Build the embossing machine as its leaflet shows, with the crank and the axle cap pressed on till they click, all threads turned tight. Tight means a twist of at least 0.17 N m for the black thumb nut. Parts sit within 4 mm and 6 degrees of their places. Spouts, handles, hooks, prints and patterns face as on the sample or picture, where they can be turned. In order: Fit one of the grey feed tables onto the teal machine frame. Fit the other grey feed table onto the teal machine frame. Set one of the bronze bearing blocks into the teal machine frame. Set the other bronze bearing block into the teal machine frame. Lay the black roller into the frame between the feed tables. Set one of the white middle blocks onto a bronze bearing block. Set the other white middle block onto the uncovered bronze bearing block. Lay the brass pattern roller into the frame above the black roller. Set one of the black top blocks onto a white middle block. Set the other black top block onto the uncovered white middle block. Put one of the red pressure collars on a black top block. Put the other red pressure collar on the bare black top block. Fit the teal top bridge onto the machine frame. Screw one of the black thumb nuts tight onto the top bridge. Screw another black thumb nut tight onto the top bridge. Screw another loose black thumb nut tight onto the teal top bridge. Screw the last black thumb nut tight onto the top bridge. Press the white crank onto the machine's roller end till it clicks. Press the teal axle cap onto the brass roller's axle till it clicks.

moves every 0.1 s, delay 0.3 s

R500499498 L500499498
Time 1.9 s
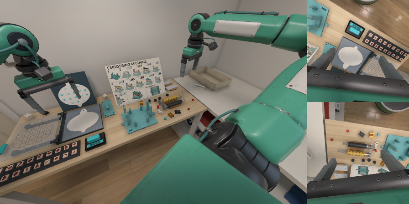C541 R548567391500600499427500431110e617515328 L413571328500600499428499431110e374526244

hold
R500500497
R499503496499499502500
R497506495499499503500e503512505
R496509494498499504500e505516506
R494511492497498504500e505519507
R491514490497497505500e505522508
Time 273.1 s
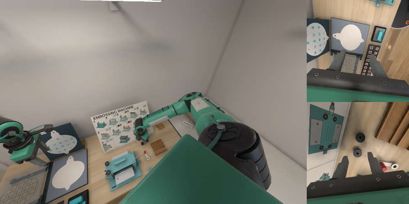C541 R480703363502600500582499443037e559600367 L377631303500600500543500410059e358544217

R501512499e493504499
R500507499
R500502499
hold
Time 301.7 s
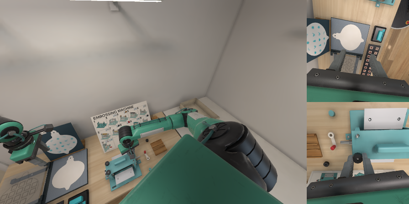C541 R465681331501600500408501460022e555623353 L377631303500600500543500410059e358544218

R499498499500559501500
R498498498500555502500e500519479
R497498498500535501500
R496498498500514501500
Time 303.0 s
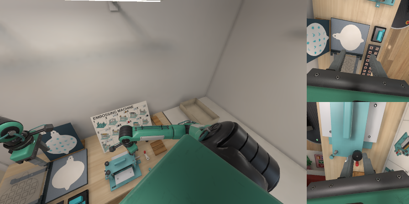C541 R465680331501600500432501573033e556634342 L377631303500600500543500410059e357544217

R501499498500478500500
R501499499501459500500
R501499500501449500500
R500500499500447500500e496480521
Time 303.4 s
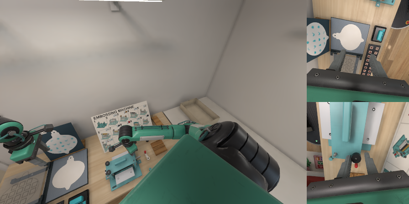C541 R465680331501600500419501558033e556633343 L377631303500600500543500410059e358544218

R500499498500446500500
R501499498500447500500
R501499498500447499500
R501499499500447499500
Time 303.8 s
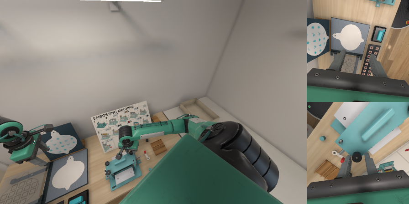C541 R465680331500600500401501485033e555625351 L377631303500600500543500410059e358544217

R501499500500447500500
R501499499500447500500e494482514
R500499498501447500500
R500498499501450500500
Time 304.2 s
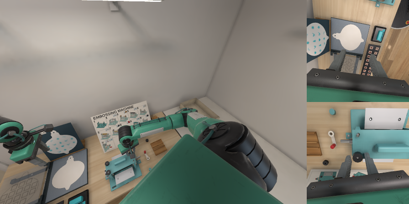C541 R465680331501600500439500421033e554618357 L377631303500600500543500410059e358544217

R501494499500466500500
R502488500500483500500
R503482502500490500500
R506481506500488500500
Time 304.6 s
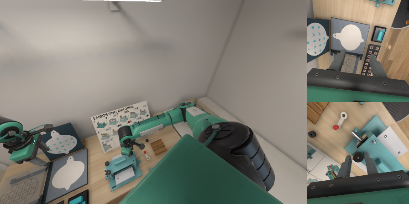C541 R465678331501600500494500400033e552612361 L377631303500600500543500410059e358544217

R510487513500485500500
R514497519500483499515
R516507524500481499500
R518514527500481500500
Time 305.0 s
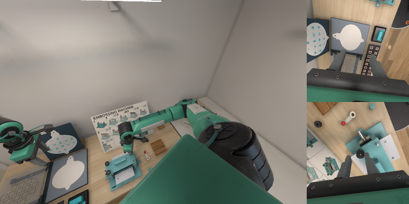C541 R467673334500600500510500401033e555607364 L377631303500600500543500410059e358544217

R520519529500481500500
R520521530501481500500
R520522530501480500500e514489502
R520522530500480500500
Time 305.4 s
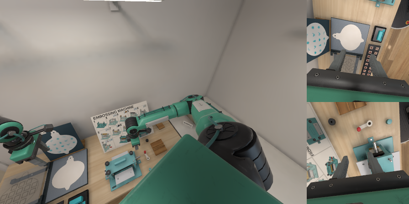C541 R476679347501600499540499409048e562602365 L377631303500600500543500410059e358544217

R519522530500481500500
R518523528501482500500
R516524524501482500500
R513524518500483500500
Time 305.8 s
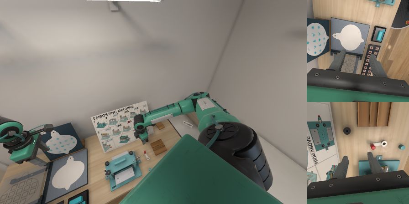C541 R484689360501600500565499424048e569598366 L377631303500600500543500410059e358544217

R508522511500487500500
R504519505501490500500
R501512501501494500500
R500507499500497500500
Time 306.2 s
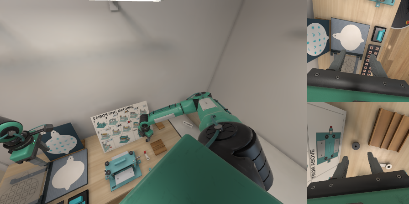C541 R489699367501600500580499439048e570599365 L377631303500600500543500410059e358544217

hold
hold
hold
R501505501501500500489
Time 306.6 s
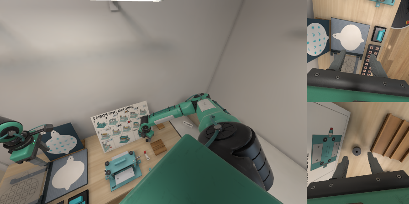C541 R489702368501600500582499443048e569601364 L377631303500600500543500410059e358544217

R501511503
R500515502
R500515502500500500500
R500511500
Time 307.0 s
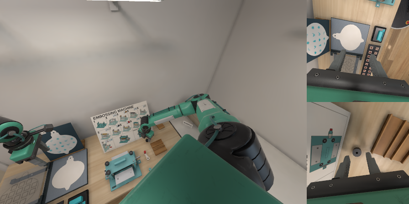C541 R489705369501600501582499443037e568602364 L377631303500600500543500410059e358544217

R500507500
R500503499
hold
hold
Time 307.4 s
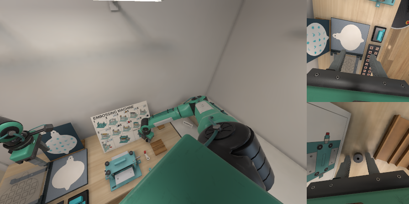C541 R489710369501600500582499443037e566604363 L377631303500600500543500410059e358544217

R500499499500500500463
hold
hold
hold
hold
